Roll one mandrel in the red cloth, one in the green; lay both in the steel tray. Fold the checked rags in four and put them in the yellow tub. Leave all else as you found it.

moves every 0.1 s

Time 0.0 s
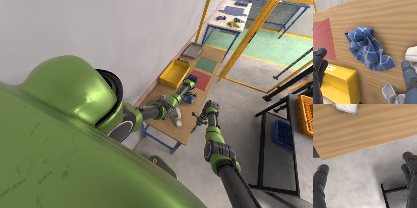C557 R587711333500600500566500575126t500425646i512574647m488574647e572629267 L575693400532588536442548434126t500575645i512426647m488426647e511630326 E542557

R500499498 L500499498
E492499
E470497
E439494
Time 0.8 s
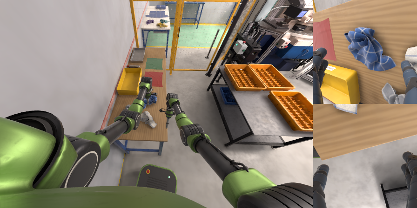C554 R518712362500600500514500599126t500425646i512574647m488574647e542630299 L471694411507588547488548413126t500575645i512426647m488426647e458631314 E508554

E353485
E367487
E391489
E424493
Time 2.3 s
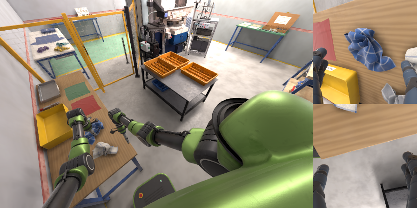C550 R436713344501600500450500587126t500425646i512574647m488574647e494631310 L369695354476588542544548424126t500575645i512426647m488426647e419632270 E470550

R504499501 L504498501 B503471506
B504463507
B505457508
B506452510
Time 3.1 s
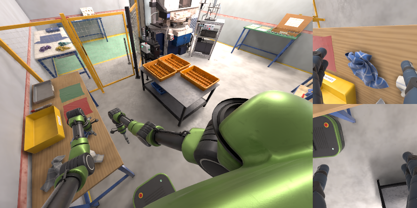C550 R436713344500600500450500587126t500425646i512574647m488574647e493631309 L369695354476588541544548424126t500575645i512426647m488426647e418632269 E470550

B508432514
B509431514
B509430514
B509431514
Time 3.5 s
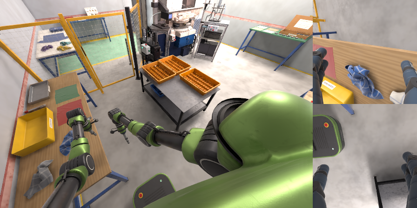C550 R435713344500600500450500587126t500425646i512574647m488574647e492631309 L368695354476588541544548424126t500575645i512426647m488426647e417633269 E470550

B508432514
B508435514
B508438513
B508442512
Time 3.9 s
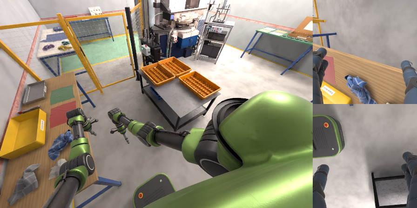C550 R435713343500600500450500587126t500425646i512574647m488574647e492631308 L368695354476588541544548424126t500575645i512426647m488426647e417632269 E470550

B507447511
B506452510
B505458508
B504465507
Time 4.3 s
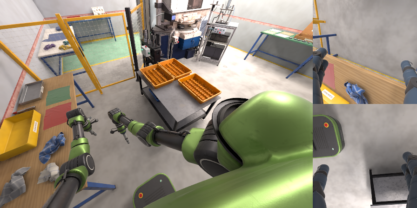C550 R435713343500600500450500587126t500425646i512574647m488574647e492631308 L368695353476588541544548424126t500575645i512426647m488426647e417632268 E470550

B503472506
B502480504
B501487502
hold
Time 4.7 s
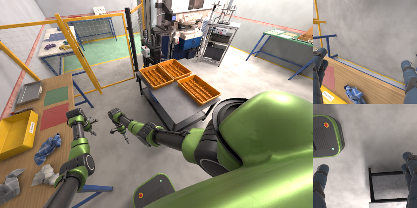C550 R435713343500600500450500587126t500425646i512574647m488574647e492631308 L368695353476588541544548424126t500575645i512426647m488426647e417633268 E470550

B502499501
B504501500
B507500500
B509500500
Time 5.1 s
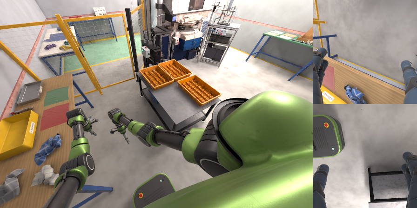C550 R436713344500600500450500587126t500425646i512574647m488574647e493631310 L368695354476588542544548424126t500575645i512426647m488426647e418632270 E470550

B512500500
B515500500
B518500500
B520500500
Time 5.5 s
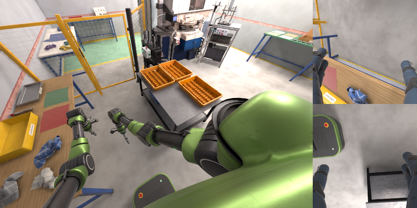C550 R435713344500600500450500587126t500425646i512574647m488574647e492631309 L368695354476588541544548424126t500575645i512426647m488426647e417632269 E470550

B523500500
B525500500
B527500500
B530500500
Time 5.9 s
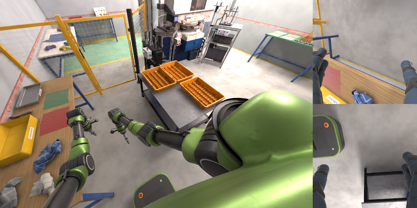C550 R435713344500600500450500587126t500425646i512574647m488574647e492631310 L368695354476588541544548424126t500575645i512426647m488426647e417632271 E470550

B532500500
B534500500
B537500500
B539500499
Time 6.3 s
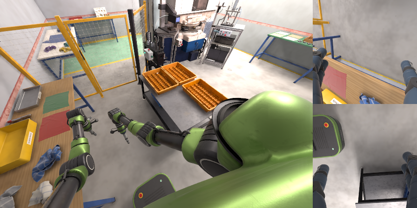C550 R435713344500600500450500587126t500425646i512574647m488574647e492631309 L368695354476588541544548424126t500575645i512426647m488426647e417632269 E470550

B540500499
B542500500
B544500500
B546500500
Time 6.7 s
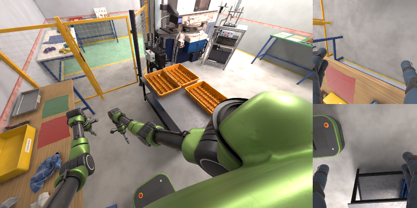C550 R435713344500600500450500587126t500425646i512574647m488574647e492631309 L368695354476588541544548424126t500575645i512426647m488426647e417632269 E470550

B547500500
B548500500
B550500500
B551500500
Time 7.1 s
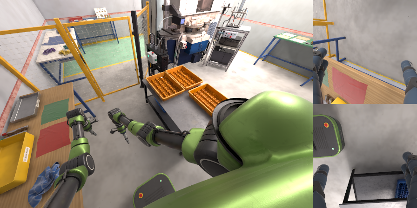C550 R435713344500600500450500587126t500425646i512574647m488574647e492631309 L368695354476588541544548424126t500575645i512426647m488426647e417632269 E470550

B552500499
B553500499
B554500500
B554500500
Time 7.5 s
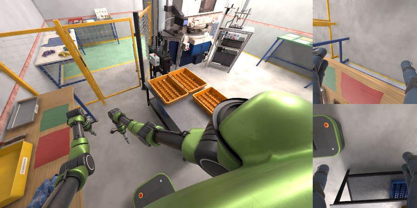C550 R435713344500600500450500587126t500425646i512574647m488574647e493631309 L368695354476588541544548424126t500575645i512426647m488426647e417632269 E470550

B554500500
B554500500
B555500500
B555500499
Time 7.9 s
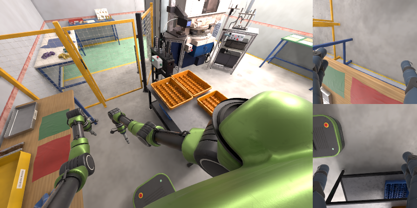C550 R436713344500600500450500587126t500425646i512574647m488574647e493631309 L368695354476588541544548424126t500575645i512426647m488426647e417633269 E470550

B555500499
B555500500
B555500500
B554500500
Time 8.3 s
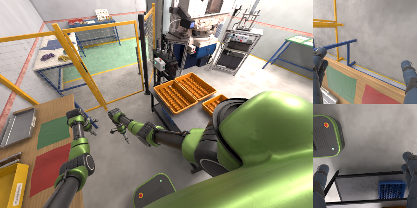C550 R436713344500600500450500587126t500425646i512574647m488574647e493631308 L368695354476588541544548424126t500575645i512426647m488426647e418632269 E470550

B553500500
B552500500
B551500500
B551500500
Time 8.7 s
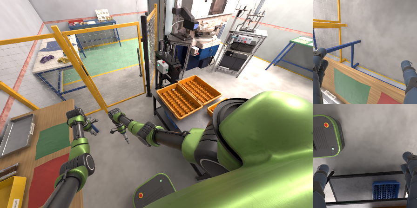C550 R436713343500600500450500587126t500425646i512574647m488574647e493631308 L368695354476588541544548424126t500575645i512426647m488426647e418633269 E470550

B550500499
B548500499
B546500500
B545500500
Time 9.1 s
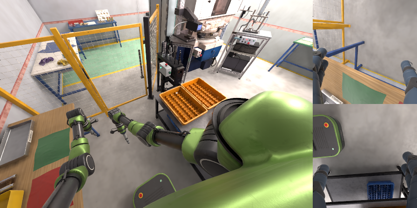C550 R436713343500600500450500587126t500425646i512574647m488574647e493631308 L368695354476588541544548424126t500575645i512426647m488426647e418633268 E470550

B544500500
B542500500
B540500500
B537500500
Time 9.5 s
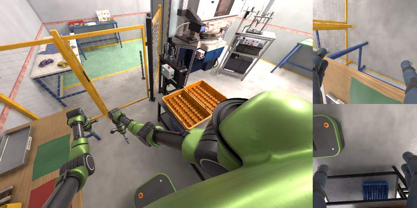C550 R436713343500600500450500587126t500425646i512574647m488574647e493631308 L368695354476588541544548424126t500575645i512426647m488426647e418633268 E470550

B535500500
B534500499
B532500499
B529500500
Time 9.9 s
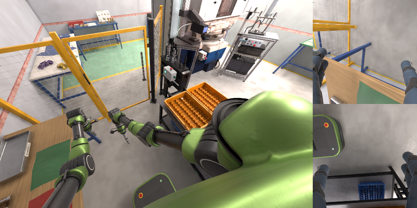C550 R436713343500600500450500587126t500425646i512574647m488574647e493631308 L368695354476588541544548424126t500575645i512426647m488426647e418633269 E470550

B527500500
B524500500
B522500500
B519500500
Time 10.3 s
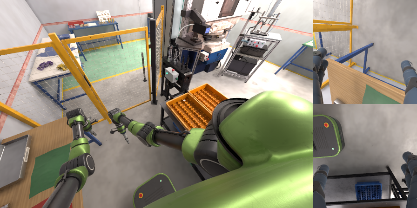C550 R436713343500600500450500587126t500425646i512574647m488574647e493631308 L369695353476588541544548424126t500575645i512426647m488426647e418633268 E470550

B517500500
B514500500
B511500500
B508500500
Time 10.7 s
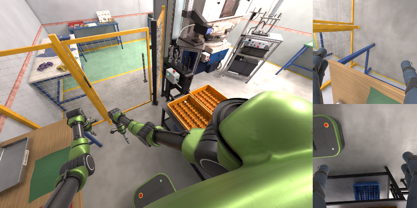C550 R436713343500600500450500587126t500425646i512574647m488574647e493631308 L369695353476588541544548424126t500575645i512426647m488426647e418633268 E470550

B506500500
hold
B501499501
B503498506
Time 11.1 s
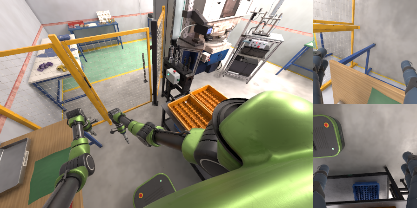C550 R436713343500600500450500587126t500425646i512574647m488574647e493631308 L368695353476588541544548424126t500575645i512426647m488426647e418633268 E470550

B506496513
B509494520
B512492527
B515490533
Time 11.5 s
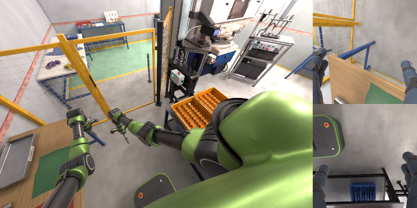C550 R435713344500600500450500587126t500425646i512574647m488574647e492630309 L368695354476588541544548424126t500575645i512426647m488426647e417632270 E470550

B517488539
B520486545
B523485551
B526483557
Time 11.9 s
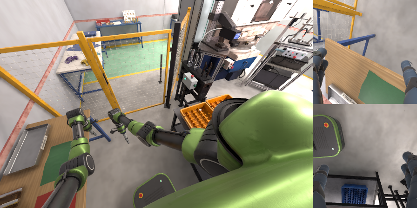C550 R435713344500600500450500587126t500425646i512574647m488574647e492631309 L368695354476588541544548424126t500575645i512426647m488426647e417632269 E470550

B528482562
B530481566
B532480570
B533479573
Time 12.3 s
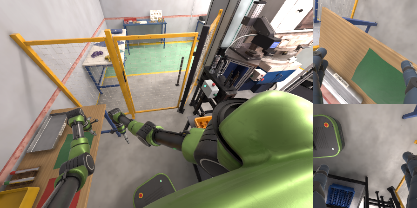C550 R435713344500600500450500587126t500425646i512574647m488574647e490630311 L368695354476588541544548424126t500575645i512426647m488426647e416632269 E470550

B535478576
B536478579
B537477582
B538477583
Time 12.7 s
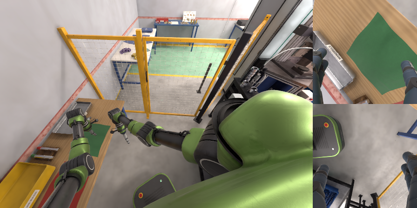C550 R435713344500600500450500587126t500425646i512574647m488574647e492631309 L368695354476588541544548424126t500575645i512426647m488426647e417632269 E470550

B539476584
B539476584
B538476584
B538477583
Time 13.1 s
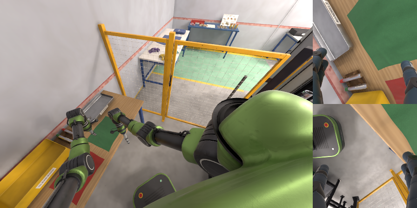C550 R435713343500600500450500587126t500425646i512574647m488574647e492631308 L368695354476588541544548424126t500575645i512426647m488426647e417632269 E470550

B537477581
B536477579
B535478577
B534479575
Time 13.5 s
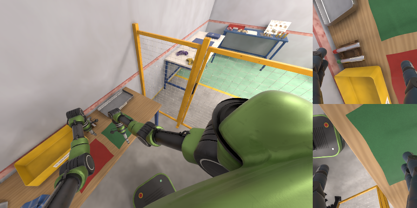C550 R435713343500600500450500587126t500425646i512574647m488574647e492631308 L368695354476588541544548424126t500575645i512426647m488426647e417633269 E470550

B532480571
B530481567
B529482562
B526483557
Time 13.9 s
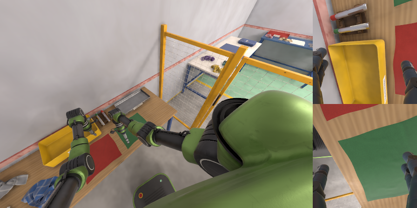C550 R435713343500600500450500587126t500425646i512574647m488574647e493631308 L368695354476588541544548424126t500575645i512426647m488426647e417633268 E470550

B523485552
B521486547
B519488541
B515490535
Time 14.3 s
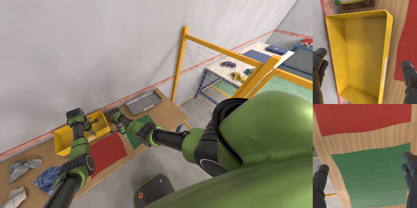C550 R436713343500600500450500587126t500425646i512574647m488574647e493631308 L368695354476588541544548424126t500575645i512426647m488426647e418633268 E470550

B512491528
B509493521
B506496514
B503498508
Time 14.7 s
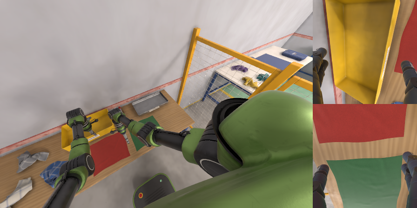C550 R436713343500600500450500587126t500425646i512574647m488574647e493631308 L368695353476588541544548424126t500575645i512426647m488426647e418633268 E470550

hold
hold
hold
hold
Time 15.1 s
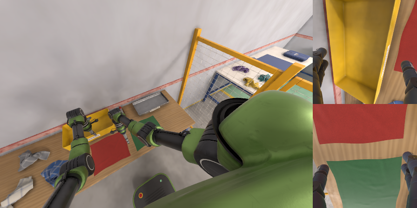C550 R436713344500600500450500587126t500425646i512574647m488574647e493631309 L368695354476588541544548424126t500575645i512426647m488426647e418633269 E470550

hold
E508502
E532508
E564517
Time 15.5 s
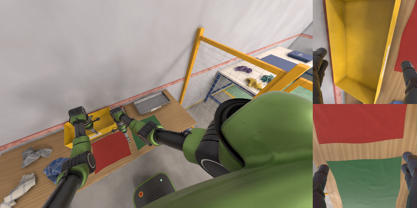C551 R440713346500600500453500588126t500425646i512574647m488574647e496630309 L373695359478588542541548422126t500575645i512426647m488426647e419632272 E472551

E590524
E598526
E585523
E555515
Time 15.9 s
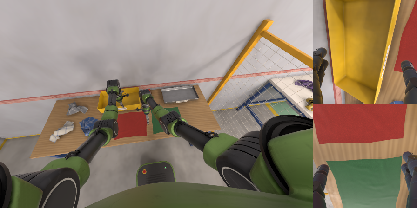C557 R488711363500600500490500600126t500425646i512574647m488574647e525629308 L430693400495588548509548413126t500575645i512426647m488426647e440631302 E494557

hold
hold
hold
hold
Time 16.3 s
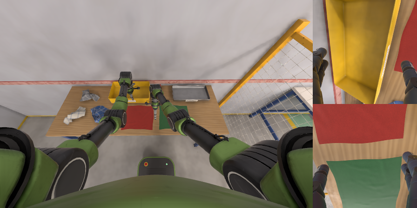C558 R500710364500600500500500600126t500425646i512574647m488574647e532628305 L447693407500588548500548412126t500575645i512426647m488426647e447630308 E500558

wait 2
R501498499502502500500 L498498495501498499500
R501497501504504501500 L494497490502495497500
R501495503507506501500 L489496483503492495500
R502493504509508502500 L486494478504490494500
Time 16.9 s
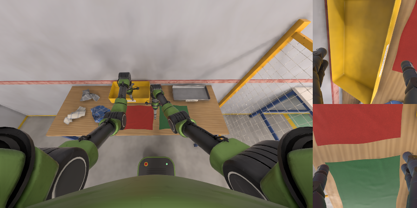C558 R500710365500600504504496600126t500425646i512574647m488574647e533631303 L445692404500587549506549413126t500575645i512426647m488426647e446633304 E500558

R502492505511510502500 L483493473506488493500
R503491506512512502500 L481492471506486492500
R503490507513513503500 L480493469506485491500
R504490506514513503500 L480493469507484491500
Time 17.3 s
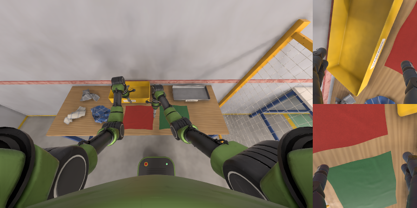C558 R500707368499598517517483597126t500425646i512574647m488574647e537637296 L438690395500583555524554419126t500575645i512426647m488426647e443642293 E500558

R504490505514513503500 L480494468507484491500
R504490504513513503500 L481493467507484491500
R504489504510514504500 L482493467507485491500
R504489503507515506500 L482494466506485491500
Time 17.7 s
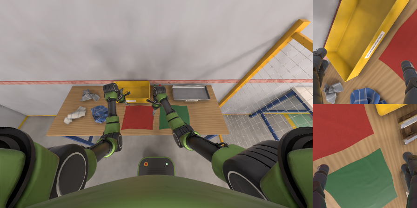C558 R502703371499595532533470589126t500425646i512574647m488574647e541643288 L431688385497579562545556430126t500575645i512426647m488426647e441649278 E500558

R505489503505516507500 L482495466506485491500
R505489503504516508500 L482495466506485491500
R506488503504516508500 L483495466507484491500
R506488502504516509500 L483495465507484491500
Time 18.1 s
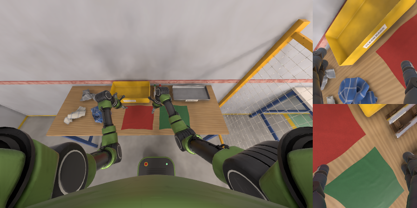C558 R503700372498593538552469580126t500425646i512574647m488574647e544646284 L425686373494574567563555444126t500575645i512426647m488426647e442653265 E500558

R507487502504516509500 L483496464507484491500
R507487502504516509500 L483496463506485491500
R507487502504516509500 L484496464504485490500
R507487502504516508500 L484496464503486489500
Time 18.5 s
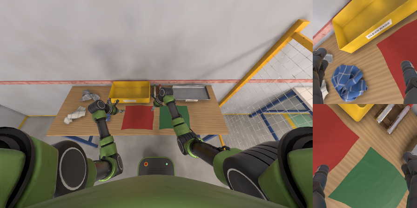C558 R505695374496590542570472566126t500425646i512574647m488574647e547648280 L419685361490571570577550461126t500575645i512426647m488426647e445655251 E500558

R508487502503516508500 L484497464502486488500
R508487502503516509500 L484497463502486488500
R509486502504516509500 L485497462501485487500
R509486501504516509500 L485496461501485487500
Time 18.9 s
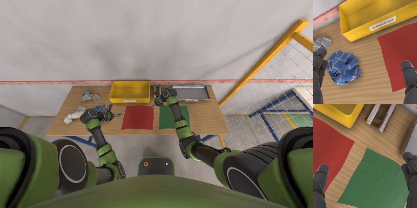C558 R508691375495588547584478550126t500425646i512574647m488574647e549650275 L413684349488571570589538477126t500575645i512426647m488426647e449655242 E500558

R509485501504516508500 L485496460501486487500
R510485500503516508500 L485497460501486488500
R510485501504516508500 L486498460501486488500
R510485500504516509500 L486498460501485488500
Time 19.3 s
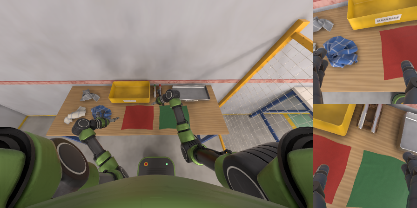C558 R511686376496586551593485532126t500425646i512574647m488574647e551651271 L408683335487572569597524493126t500575645i512426647m488426647e456654236 E500558

R510485500504516509500 L486498459501485488500
R511484500503516509500 L487498459501486488500
R511485500503515508500 L488498460501487488500
R510486500503514507500 L489499464501488489500
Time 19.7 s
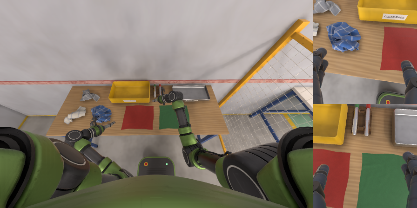C558 R514681376497584554599493516126t500425646i512574647m488574647e553653266 L403682323487573567599511508126t500575645i512426647m488426647e464653235 E500558

R508489499503511505500 L491499471501490492500
R506491499502509504500 L494499478501492494500
R504494499 L496500486
R502497499 L499500493500498498500
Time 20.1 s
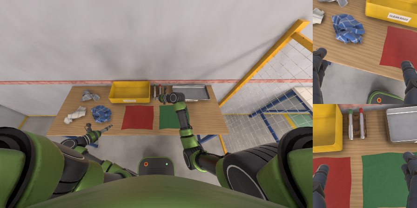C558 R516677377499582557600500502126t500425646i512574647m488574647e554653264 L400682313486573567598500520126t500575645i512426647m488426647e468652236 E500558

hold
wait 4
R500499498 L500499498
hold
R500499498 L500499498
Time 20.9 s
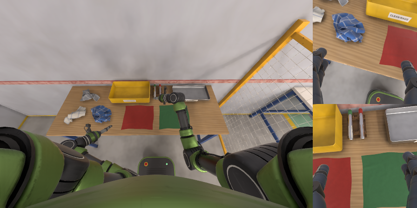C558 R516677376499582557600500501126t500425646i512574647m488574647e554653263 L400682312486573567598500521126t500575645i512426647m488426647e468652236 E500558

L500499498
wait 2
R501499499
B503500500
B513500501
